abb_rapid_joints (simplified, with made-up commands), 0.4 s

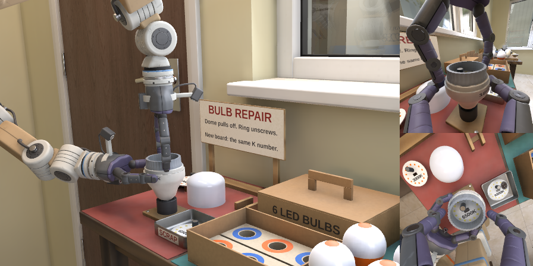R joints 114 2 -128 82 -56 27 -75, 440 -129 122, 0 -1 -100, -41 -91 1, 80, tips 0 -49 146, 0 48 147. L joints 37 10 -85 76 21 4 130, 438 -125 93, 53 -85 0, -85 -53 0, 76, tips 0 48 146, 0 -44 146. Torso joints 478. Base. Camera -3 -913 361, 55 81 -21, 82 -57 -4
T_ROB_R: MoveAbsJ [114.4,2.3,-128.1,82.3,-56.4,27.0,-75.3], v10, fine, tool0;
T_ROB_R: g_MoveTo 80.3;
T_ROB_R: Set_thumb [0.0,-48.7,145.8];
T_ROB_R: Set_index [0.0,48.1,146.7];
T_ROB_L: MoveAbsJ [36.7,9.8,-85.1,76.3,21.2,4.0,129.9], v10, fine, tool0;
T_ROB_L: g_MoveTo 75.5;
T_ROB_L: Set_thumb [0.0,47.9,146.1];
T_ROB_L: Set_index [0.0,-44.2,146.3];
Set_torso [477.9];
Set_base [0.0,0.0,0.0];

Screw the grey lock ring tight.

T_ROB_R: MoveAbsJ [114.8,2.1,-128.8,82.8,-55.5,27.2,-117.9], v10, fine, tool0;
T_ROB_R: g_MoveTo 80.2;
T_ROB_R: Set_thumb [0.0,-48.6,145.9];
T_ROB_R: Set_index [0.0,48.3,146.7];
T_ROB_L: MoveAbsJ [36.6,9.8,-85.1,76.2,21.2,4.1,130.0], v10, fine, tool0;
T_ROB_L: g_MoveTo 61.1;
T_ROB_L: Set_thumb [0.0,-4.1,128.1];
T_ROB_L: Set_index [0.0,24.8,108.2];
Set_base [0.0,0.1,0.0];
